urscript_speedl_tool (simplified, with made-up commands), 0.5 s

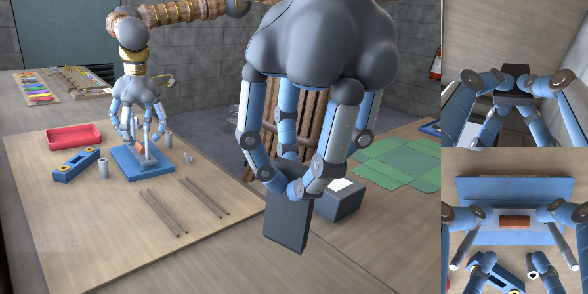R -217 391 857, 1 100 0, -21 1 -98, 81, tips 0 -50 179, 50 0 179, 0 50 179, -50 0 179. L 92 170 287, 0 100 1, 99 0 15, 17, tips 0 19 178, 17 3 177, -4 -18 178, -19 -4 177. Base. Camera 1362, 3 44 90, 100 -7 0

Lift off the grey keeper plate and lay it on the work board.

right: speedl(in_tool([0.001, -0.001, 0.098, 0.00, 0.00, 0.00]), a=5)
right: rq_move(149)
right: set_thumb([0.000, 0.000, 0.000])
right: set_index([0.000, 0.000, 0.000])
right: set_middle([0.000, 0.000, 0.000])
right: set_ring([0.000, 0.000, 0.000])
left: speedl(in_tool([0.000, 0.000, 0.000, 0.00, 0.00, 0.00]), a=5)
left: rq_move(253)
left: set_thumb([0.000, 0.000, 0.002])
left: set_index([0.000, 0.000, 0.000])
left: set_middle([0.000, 0.000, 0.000])
left: set_ring([0.000, 0.000, 0.000])
set_base([0.000, 0.000, 0.000])
